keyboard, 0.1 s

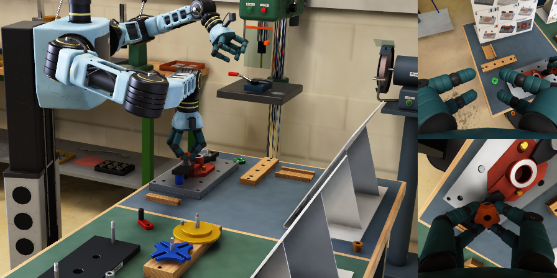R -48 555 1676, 0 100 0, 93 0 36, 20, tips 19 -18 129, 19 18 130, -19 10 127, -19 -10 127. L 104 323 1989, 54 67 -52, -69 0 -72, 29, tips 19 23 109, 19 -23 109, -19 -23 109, -19 22 109. Base. Camera 655, 1 29 96, 100 -3 0

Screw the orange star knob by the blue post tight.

R> a1 e12 x15 thumb 0 3 -2 index 0 -4 -4 middle 0 -4 -4 ring 0 4 -4 L> x1
